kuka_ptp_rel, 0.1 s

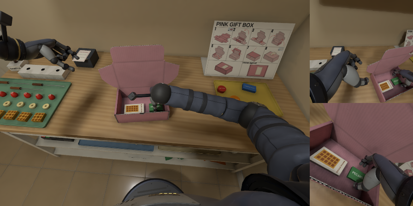R joints 50 28 -71 109 21 -88 73, 517 -64 50, -1 0 -100, 100 -5 -1, 62, tips 15 8 125, 24 85 126, 6 85 125, -10 41 65, -21 39 60. L joints 42 41 -10 101 73 -82 37, 577 230 283, -4 -65 -76, -100 6 1, 33, tips 15 -14 125, 15 -79 125, 6 -44 75, -10 -40 66, -22 -39 59. Torso joints 720. Base. Head -8 54. Camera 123 -10 601, 58 -8 -81, -14 -99 0

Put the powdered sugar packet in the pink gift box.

R: PTP_REL {A1 1.90, A2 0.60, A3 1.25, A4 1.78, A5 2.34, A6 -2.28, A7 -0.22}
R: GRIP(61.6)
R: SET_ring({ring_x 0.0, ring_y -1.0, ring_z 0.2})
L: PTP_REL {A1 0.08, A2 -0.01, A3 -0.03, A4 0.00, A5 -0.01, A6 -0.05, A7 0.05}
L: GRIP(32.6)
